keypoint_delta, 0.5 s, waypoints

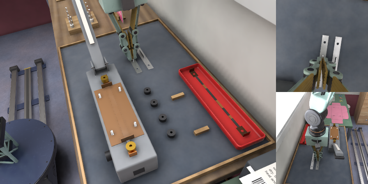R -71 427 588, 0 100 0, 94 0 34, 2. Camera 1245, -8 72 69, 99 11 0

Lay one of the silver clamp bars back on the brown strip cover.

R504416489505499502496499499
